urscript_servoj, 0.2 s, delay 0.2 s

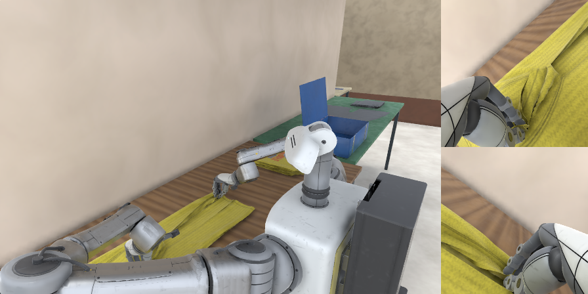R joints 66 79 -69 122 -145 58 -102, 617 -282 25, 30 0 -95, 95 0 30, 0, tips 17 43 134, 25 58 136, 7 59 135, -11 61 132. L joints 85 80 -86 130 -124 58 -108, 515 225 33, 3 0 -100, -98 17 -3, 0, tips 18 -45 133, 25 -60 136, 6 -58 135, -11 -60 131. Torso joints 570. Base. Camera -167 623 741, 60 -71 -36, -77 -64 -2
servoj([1.1441, 1.3840, -1.2050, 2.1289, -2.5281, 1.0089, -1.7787]) # right
rq_move(255) # right
set_thumb([0.017, 0.043, 0.134]) # right
set_index([0.025, 0.058, 0.136]) # right
set_middle([0.007, 0.059, 0.135]) # right
set_ring([-0.011, 0.061, 0.132]) # right
servoj([1.4770, 1.3961, -1.5039, 2.2623, -2.1577, 1.0056, -1.8915]) # left
rq_move(255) # left
set_thumb([0.018, -0.045, 0.133]) # left
set_index([0.025, -0.060, 0.136]) # left
set_middle([0.006, -0.058, 0.135]) # left
set_ring([-0.011, -0.060, 0.131]) # left
set_torso([0.570])
set_base([0.000, 0.000, 0.0000])

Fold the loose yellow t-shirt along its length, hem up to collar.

servoj([1.2170, 1.3761, -1.2427, 2.0274, -2.2522, 1.0053, -1.9572]) # right
rq_move(171) # right
set_thumb([0.015, 0.025, 0.134]) # right
set_index([0.025, 0.076, 0.135]) # right
set_middle([0.007, 0.075, 0.136]) # right
set_ring([-0.011, 0.076, 0.131]) # right
servoj([1.4862, 1.4019, -1.5104, 2.2494, -2.0901, 1.0019, -1.9315]) # left
rq_move(173) # left
set_thumb([0.015, -0.025, 0.134]) # left
set_index([0.025, -0.075, 0.135]) # left
set_middle([0.006, -0.075, 0.135]) # left
set_ring([-0.011, -0.075, 0.131]) # left
set_base([0.000, 0.000, 0.0001])
